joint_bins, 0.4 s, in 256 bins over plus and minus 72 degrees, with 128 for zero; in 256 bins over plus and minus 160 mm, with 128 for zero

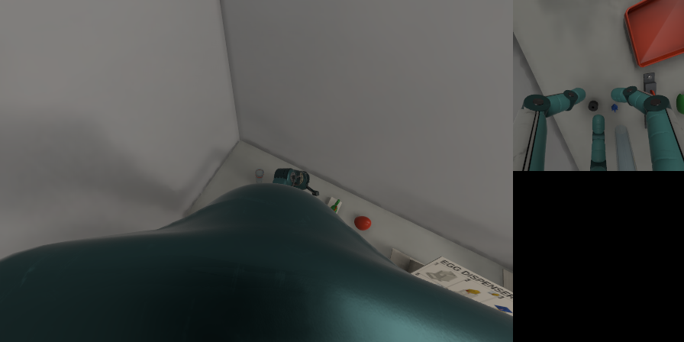R joints 11 -1 91 -37 -63 -119, 413 -130 123, 7 -5 -100, -46 88 -8, 41, tips 0 -29 152, 25 14 152, -25 14 152. Torso joints 840. Base. Camera 90 9 962, 42 6 -91, 15 -99 0

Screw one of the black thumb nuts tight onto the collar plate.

118 143 96 141 152 102 72 128 128 128 128 128 128 128 128 128 128 128 128 128
